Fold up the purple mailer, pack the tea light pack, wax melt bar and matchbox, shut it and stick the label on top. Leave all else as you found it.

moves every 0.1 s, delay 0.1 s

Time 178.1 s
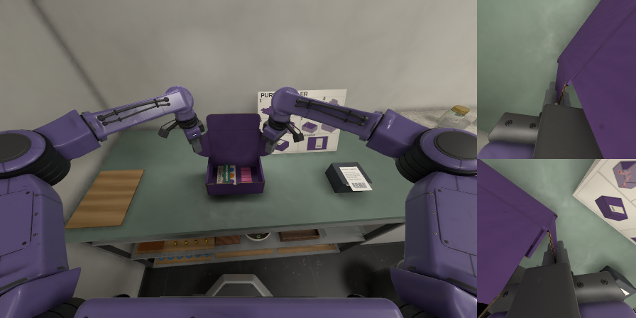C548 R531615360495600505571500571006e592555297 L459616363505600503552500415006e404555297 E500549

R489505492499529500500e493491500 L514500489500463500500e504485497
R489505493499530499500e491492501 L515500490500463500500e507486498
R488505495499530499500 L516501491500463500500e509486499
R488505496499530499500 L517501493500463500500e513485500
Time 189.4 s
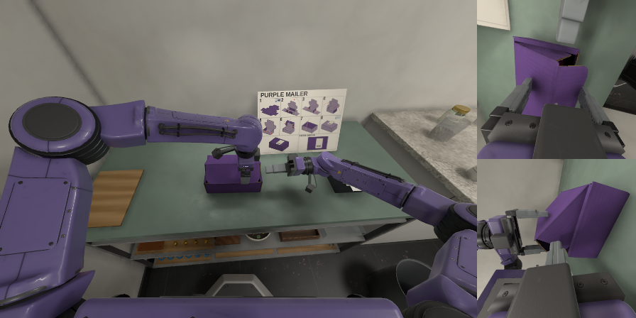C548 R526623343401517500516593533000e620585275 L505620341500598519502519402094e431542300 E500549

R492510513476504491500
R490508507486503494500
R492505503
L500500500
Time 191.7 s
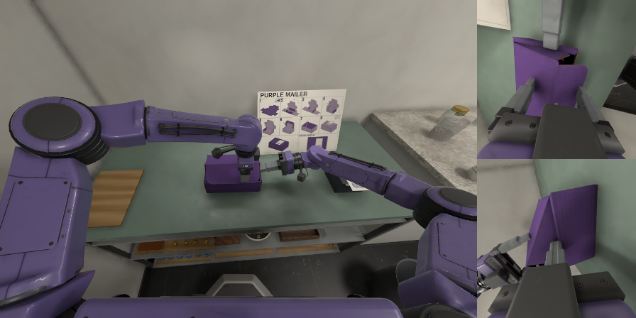C548 R521630350404528498528596501000e613584284 L504620342500598519502519402084e431542301 E500549

L496502512504500500500
L497504512506500500495
L498505512507500501500
L499505512507500501488
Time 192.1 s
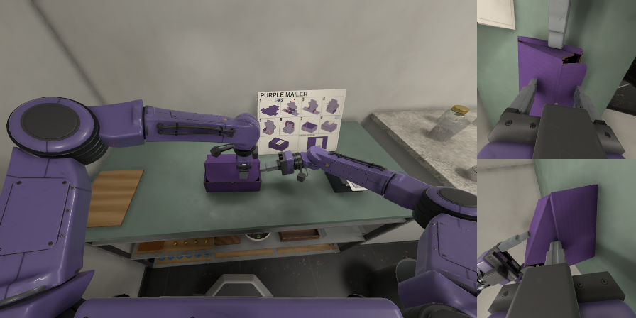C548 R521630350404527498527596501000e613584284 L504620344500598522502522402074e430542300 E500549

L498504512507500501500
L499504512506500500494
L499503511505500500500
L499502509504500500500
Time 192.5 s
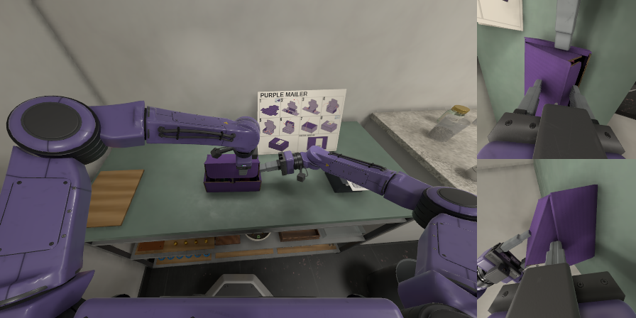C548 R521630350404527498527596501000e613584284 L503621347499595530502530405057e431542300 E500549

hold
hold
hold
hold
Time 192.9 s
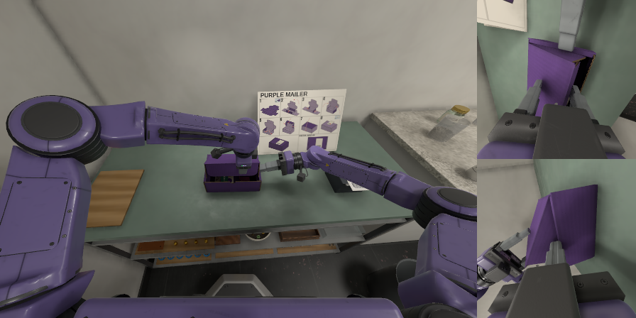C548 R521630350404527498527596501000e613584284 L503621348499595532502532405057e431541300 E500549

hold
L499507500500500500497
L499512497499500500500
L499516494497500500503
L499518491495500500539e500509505
L500518485494500500500e499509504
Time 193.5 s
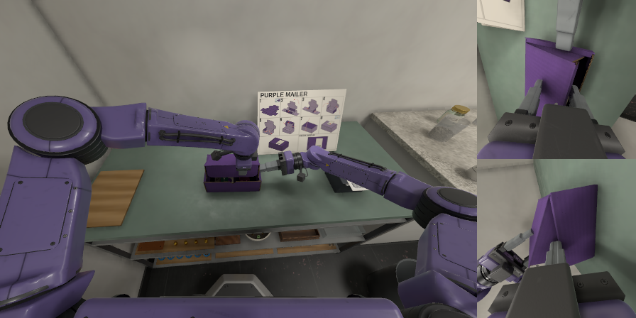C548 R521630350404527498527596501000e613584284 L503624347499595531502531405073e431543301 E500549

L501516480493500500500
L501514478489500500500
L501514480484500500500
L501515484481500499500
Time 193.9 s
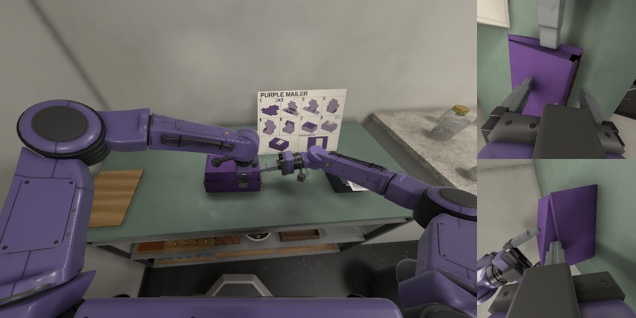C548 R521630350404527498527596501000e613584284 L503629341499597523502523403094e431545302 E500549

L500517488482500499500
L500515492487500499500
L500513496
hold
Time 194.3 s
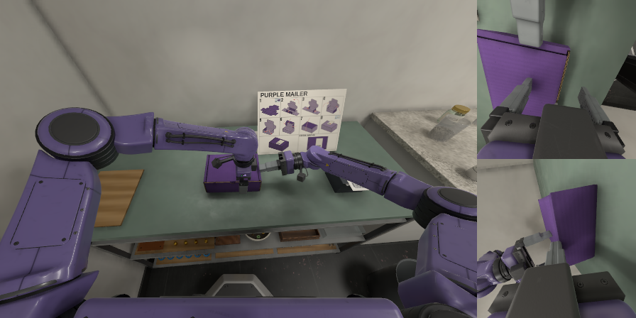C548 R521630350404527498527596501000e613584284 L503633337500600506502506400094e431549303 E500549

hold
hold
R499504501 L500506499
R499498501e499493500 L500499499e500499503
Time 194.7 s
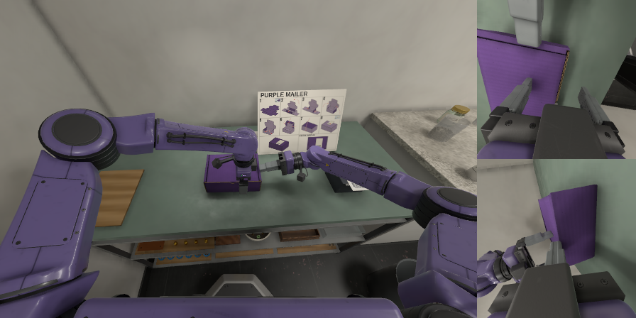C548 R521630350404528498528596501000e613584284 L504633337500600506502506400094e431549304 E500549

R499488501e499484500 L500490499e500490503
R500477501e500474500 L500479499e500480502
R500467500e501469500 L499468499e500472500
R500467498e501470500 L499467498e500471499
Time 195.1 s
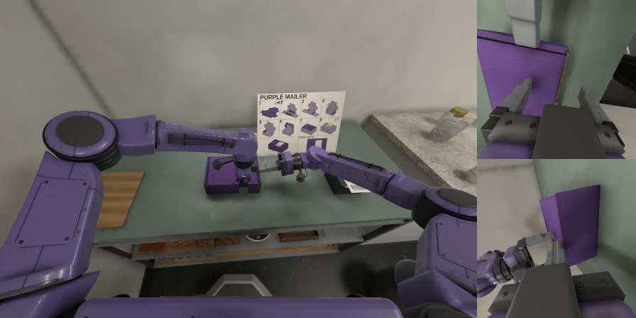C548 R521631350404528498528596501000e613583283 L503635336500600504502504400094e431549303 E500549

R500471498e500473500 L500470499e500473500
R500473500e500474500 L500473500e501474500
R500476501e499475500 L500476501e501476501
R500480501e498477501 L500481501e501477502
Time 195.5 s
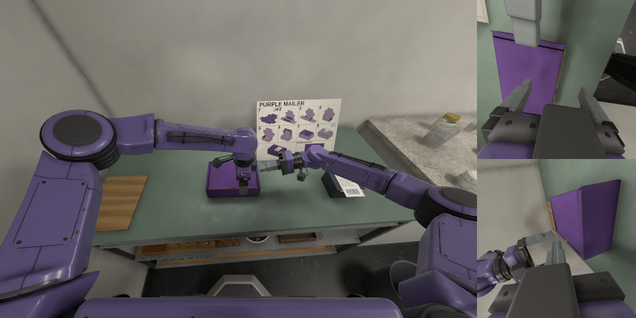C548 R521629350404529498529596501000e613583283 L503633336500600503502503400094e431549303 E500549

Re499485500 L500488500
hold
hold
L500500500
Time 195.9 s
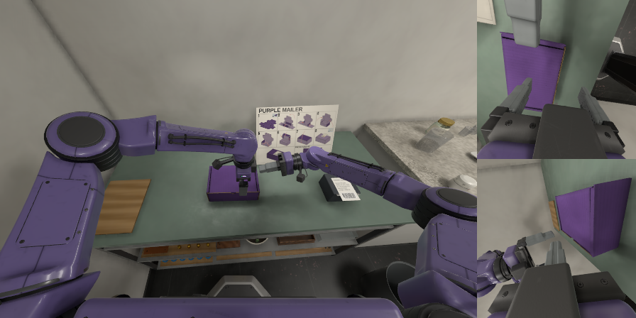C548 R521632350404529498529596501000e613585284 L504635336500600504502504400094e431551304 E500549

hold
hold
hold
R519503492501506502510
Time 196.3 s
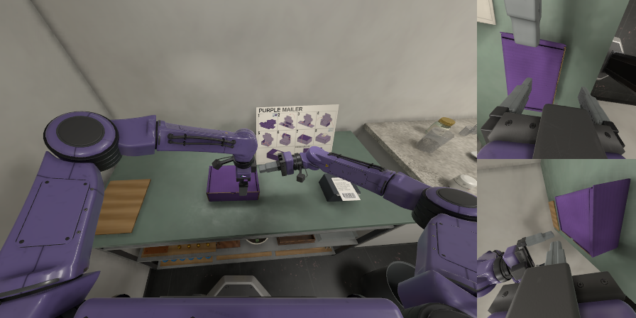C548 R521631350404529498529596501000e613585283 L503635336500600503502503400094e431551303 E500549

R538507486502513503509
R556510479502519505500
R560510477503520505500
R561511476503520505503
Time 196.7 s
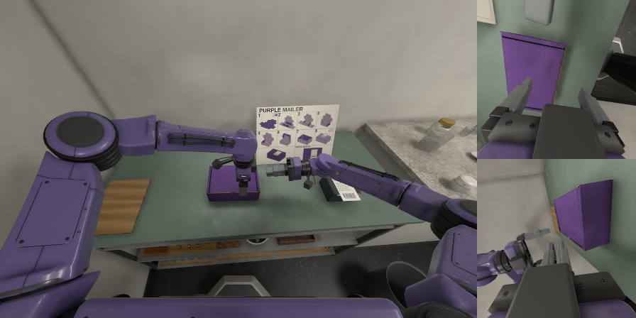C548 R533634345404525513525597498008e624585268 L503635336500600503502503400094e431551303 E500549

R559511477503520505507
R559511478502520505500
R560511478502520505504
R561511478503520505500
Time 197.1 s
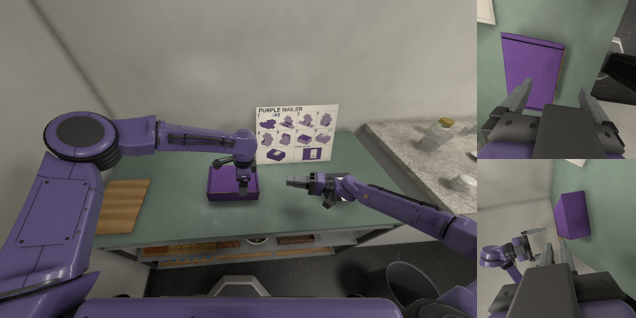C548 R551637338408520533520598497015e630584253 L503635336500600503502503400094e431551303 E500549

R562511477503520505504
R562511477503520505500
R562511477503520505503
R562511477503520505500
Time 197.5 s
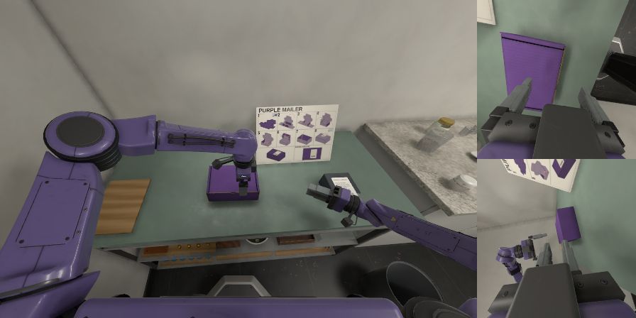C548 R574641330419513557513599496026e633578235 L503635336500600503502503400094e431551303 E500549

R562511477503520505504
R563511477503520505500e500491481
R563511477503520505504e499493486
R563511476503520505500e499494490
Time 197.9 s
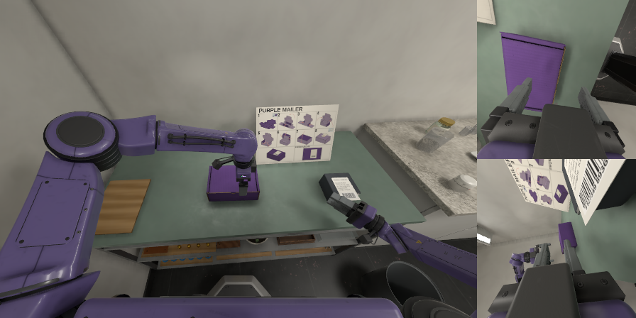C548 R593644323431507572507600497030e633576229 L503635336500600503502503400094e431551303 E500549

R561511477503520505500
R549509481502516504500
R534506487502511503500
R517503494501506502500
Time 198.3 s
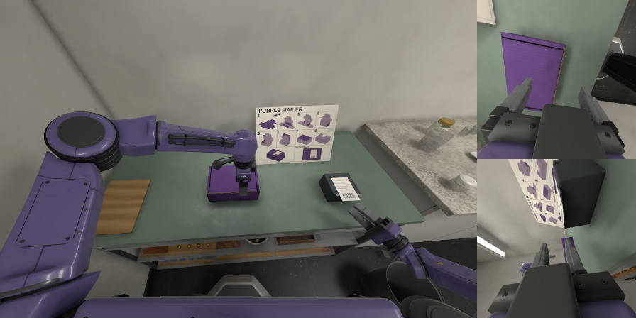C548 R614648314450501587501600499034e633575226 L503635336500600503502503400094e431551304 E500549

hold
R501500500500501500500
hold
hold
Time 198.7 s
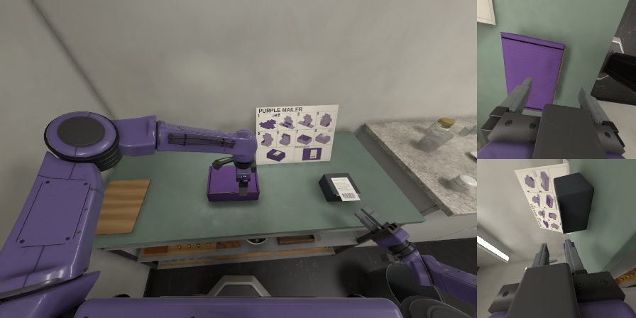C548 R617649313453500589500600500034e633575226 L503635336500600503502503400094e431551303 E500549

R500508511500500500495 L498497515504500501478
R499515523500499500490 L495495530508500501460
R498516536 L493492543512500501468e502501500
R498511541 L493492547513500500475e501503501
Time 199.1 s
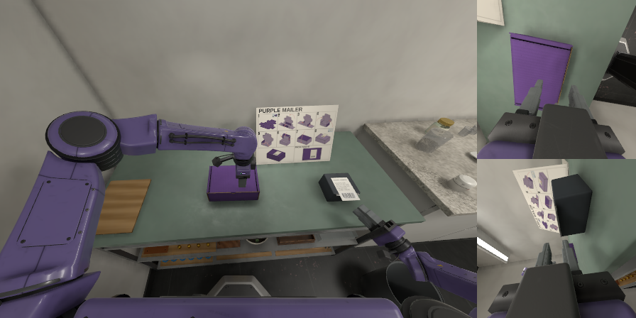C548 R617652319453500588500600500024e633579232 L502634344499599510502510401050e432550304 E500549

R498505534 L493491547513500500500e501504501
R499501523500500500476 L492491546513500500480e503502501
R499500511 L492490545513500501500e505503502
L493491544513500501493e505504502
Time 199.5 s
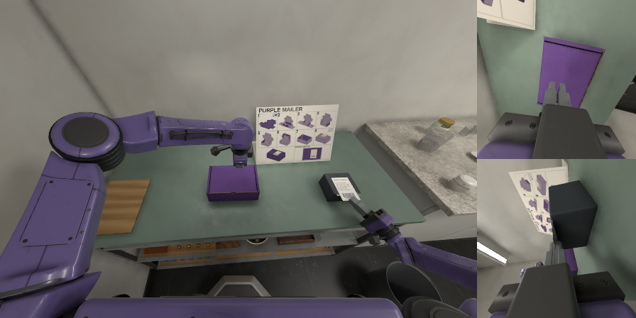C548 R617653328452499588500600501000e633581237 L501631357499597523502523403007e432551304 E500549

R500502505 L496494538510500501500
L497497528507500500500
L498499516
R499498502
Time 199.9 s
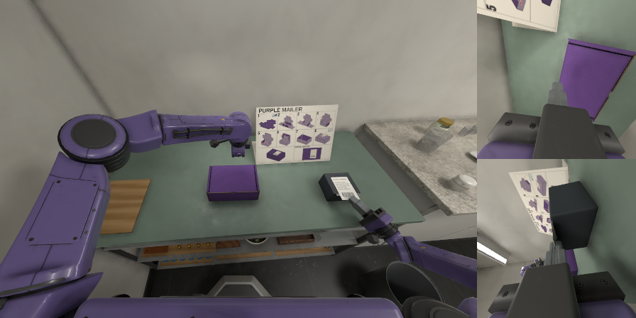C548 R617653329452499588500600501000e633582238 L499629369499594534502534406000e434553304 E500549

R498480498
R494461496499500500500
R477454497
R458462499e499482470
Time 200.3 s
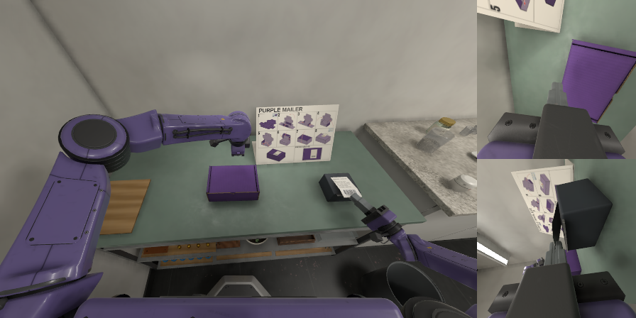C548 R615644328453500588500600500000e633577229 L499629369499594534502534406000e434553304 E500549

R441478503e500491487
R435490506499500500500e501498500
R432498507e502504508 L500501501
R432499507499500499500e501507514
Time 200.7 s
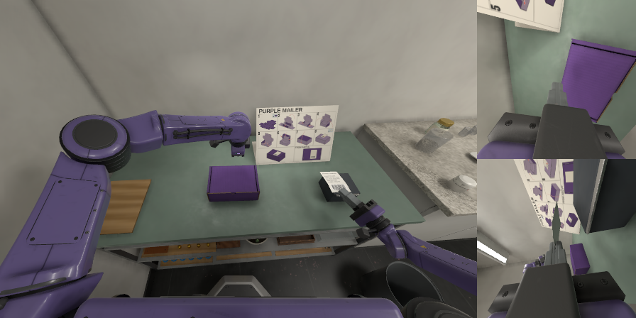C548 R598639330453501588500600499000e633575226 L499630370499594534502534406000e434553304 E500549

R431498506
R431498506
R431499507499500500500
R432499508
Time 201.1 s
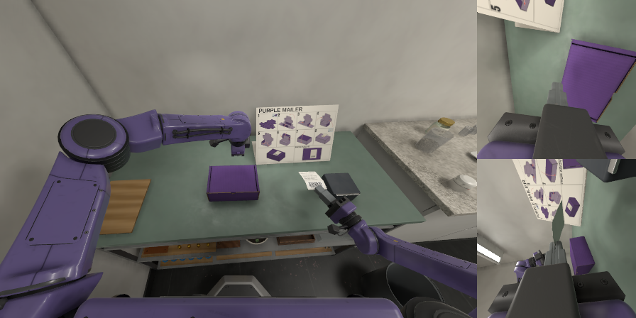C548 R572638333453501588501600499000e633579235 L499629370499594534502534406000e434553305 E500549

R432500507
R432499507499500499500
R431499506
R431499507e483525550
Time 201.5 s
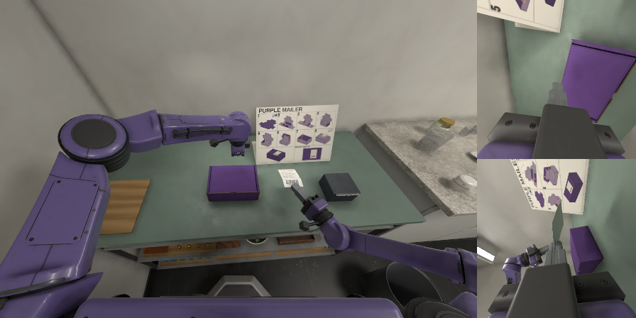C548 R549638335453502588501600498000e630586250 L499629369499594534502534406000e434553304 E500549

R431499507499500499500
R432499507
R432499507499501499500
R432499506
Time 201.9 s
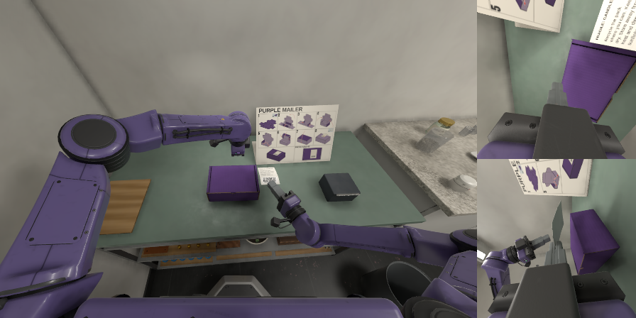C548 R526637338453503588502600497000e622595267 L499629369499594534502534406000e434553304 E500549

R432498507
R434499506498500500500
R447499505e462522528
R464499503
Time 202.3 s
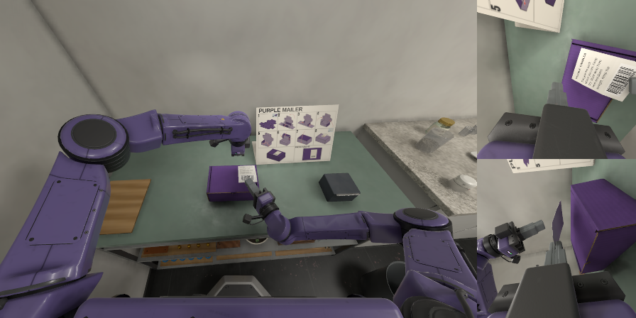C548 R506637340454504589502600496000e611602279 L499629369499594534502534406000e434553304 E500549

R482500502
hold
hold
hold
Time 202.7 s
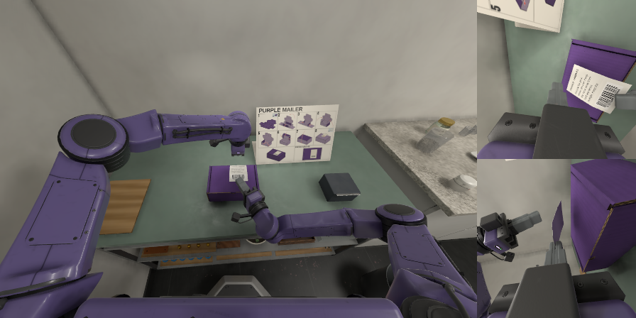C548 R499637341454505589502600495000e603606284 L499629370499594534502534406000e434553304 E500549

hold
R500509501499500499500 L500519496
R500518502498500498500 L500537493
R500526503497500498500 L500554491e503522506
R500527504497500498500 L499555494e506525507
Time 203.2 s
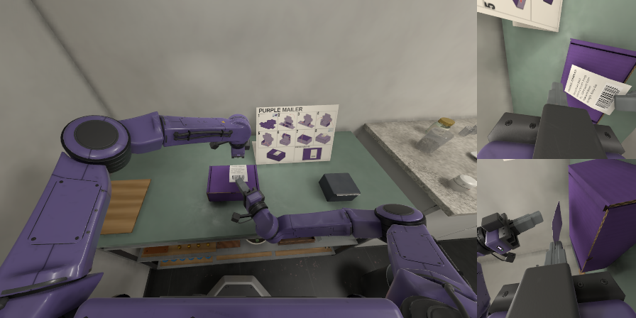C548 R499640342454507589503600494000e602607284 L499636368499594534502534406000e435556305 E500549

R500522503 L500540497e505520505
R499515502498500499500 L500522499e502511502
L500510499
L499509499
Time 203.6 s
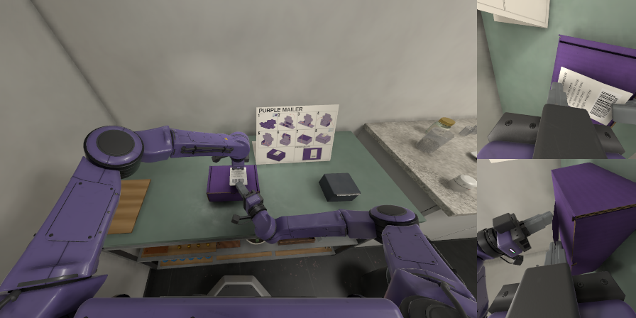C548 R499647342454509588504600492000e601608284 L499648367499594534502534406000e436561306 E500549

L499511500
L500512501
hold
L500507500
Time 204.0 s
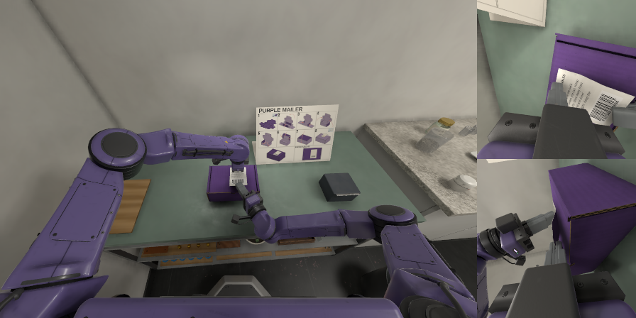C548 R499648343454510588504599491000e601608285 L499651367499594534502534406000e437563307 E500549

hold
hold
hold
R500500500500500500512
hold
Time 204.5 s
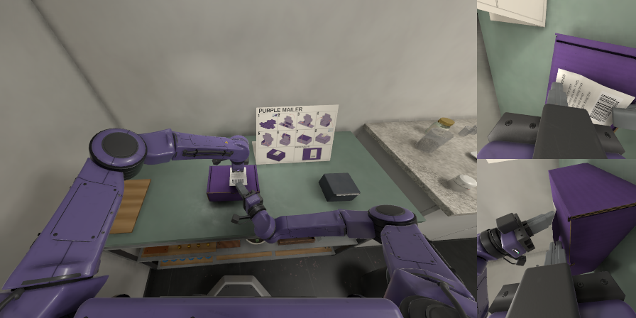C548 R499648343454510588504599491001e601608285 L499651367499594535502535406000e437563307 E500549

hold
hold
R500500493
R501500479
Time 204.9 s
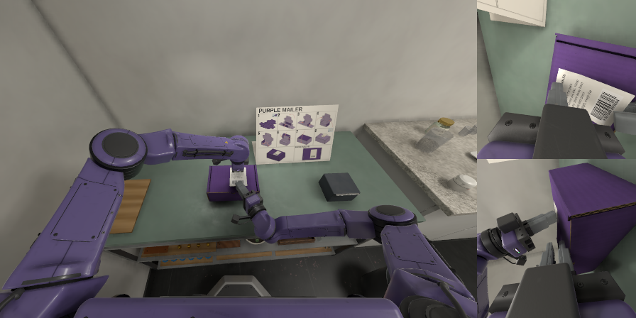C548 R499647343454510588504599491012e601609285 L499651368499594535502535406000e437563307 E500549

R501502467500500500497
R502506463
R501513475500500500492 L500506497
R500521494 L500506492497500500500
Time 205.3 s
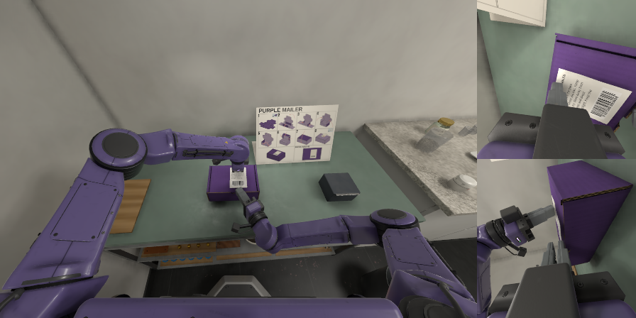C548 R500648333454510588505599491000e602611282 L499651368499594535502535406000e437562307 E500549

R500522508 L500507486495500500500
L500507482494500500500
L501507479493500500500
R500504505 L501508478493500500500e495502500
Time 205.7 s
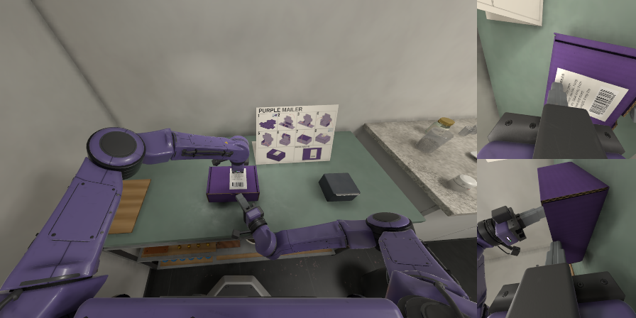C548 R499654332454510588504600492000e601613282 L498651364499595532502532405000e436561307 E500549

L501507478493500500500
L501507478492500500500
L501507477492500500500
L501507478492500500500
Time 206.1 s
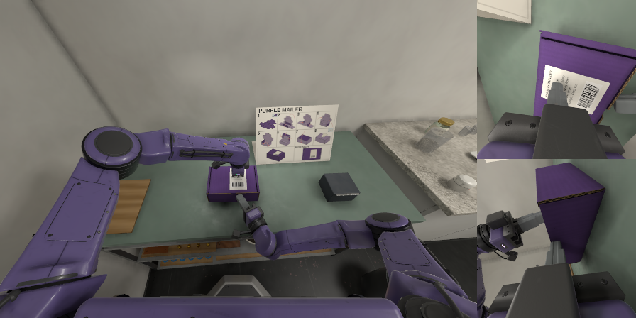C548 R500654332454510588504600491000e600613282 L499652358499596526503526404000e434561307 E500549

L501507478493500500500
L501506478493501500500
L500506477493501500500
L500506478492500500500
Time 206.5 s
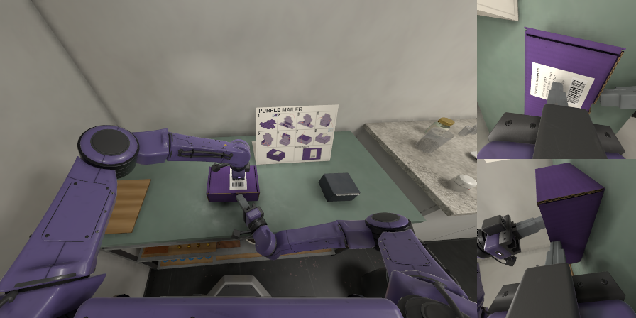C548 R500654332454510588504600491000e600613281 L499652352499598520503520402000e433560307 E500549

L500506478492500500500e495503500
L500506478492500500500e497505501
L501505481
L500505487
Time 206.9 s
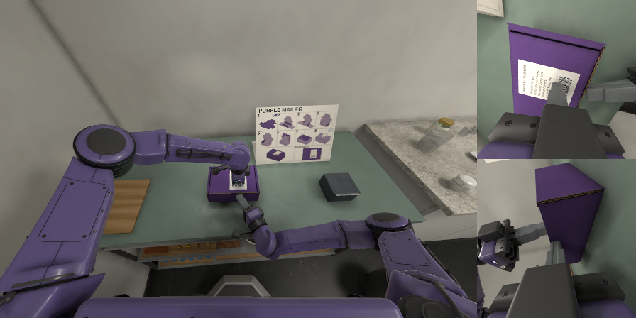C548 R500654332454510588504600491000e600613281 L499652346499599514503514401000e432560306 E500549

L500505492497501500500
hold
hold
hold
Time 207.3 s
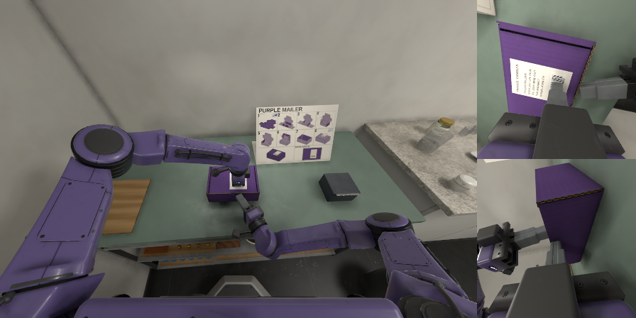C548 R500654332454510588505600491000e600613281 L499652344499599512502512401000e431560306 E500549

R512489493500500500515 L497485496498499500510
R526479484500500500539 L493467495498498500516
R543469482 L481455495498494500500e476472489
R553468486500500500532 L469455491497491500517e466473486
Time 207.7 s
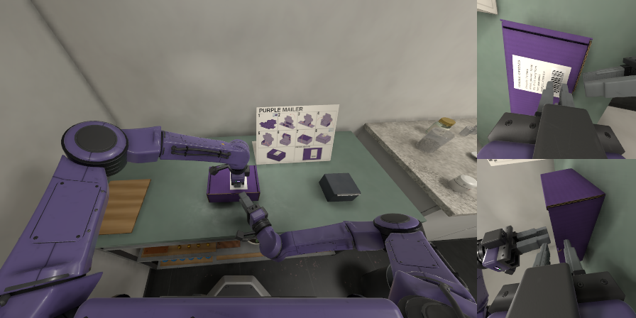C548 R507649328454510588505599491039e608608277 L497645343499599510505510401016e429554304 E500549

R559467493 L457462488496488499500e457477483
R558470497500500500507 L450467488496487499516e454479479
R547476499 L446471488495487499500e454481476
R533483499 L446472488495486500516e455484474
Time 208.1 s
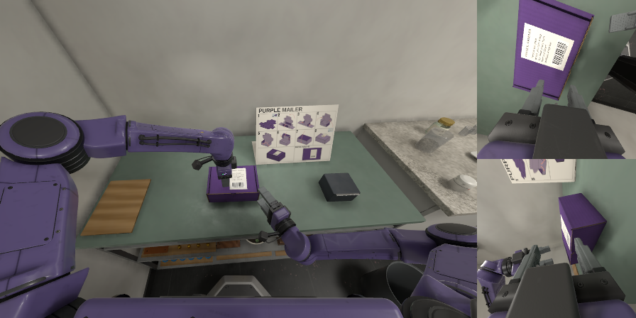C548 R525639326454511588505599490070e624594264 L482633339500600507519507402049e414547298 E500549

R518490499 L447471487495486500500
L450472487495486500505
L459478490496489500500
L471485493497493500500
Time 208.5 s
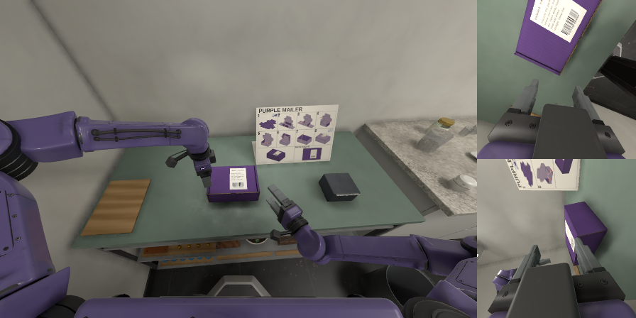C548 R530637326454511588505599491070e627591260 L465624336500600502534502406070e400543289 E500549

L484492496498496500500
hold
hold
L500500500
